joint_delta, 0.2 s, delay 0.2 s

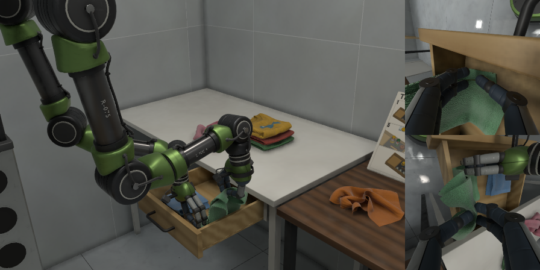R joints -1 2 98 -9 -96 -88, 492 -159 841, 8 52 -85, -1 85 52, 1, tips 0 -7 141, 12 11 146, -12 11 146. L joints -33 7 69 0 -75 -57, 424 -88 715, 1 -65 -76, -1 76 -65, 10, tips 0 14 145, 12 -13 146, -12 -13 146. Torso joints 678. Base. Camera -205 -988 1479, 55 74 -38, 79 -61 -5

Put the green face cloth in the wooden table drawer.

R498500498498501502499t500515493i500485493m500484492 L501512451500538500501t500501500i500500500m500500500 B500500500
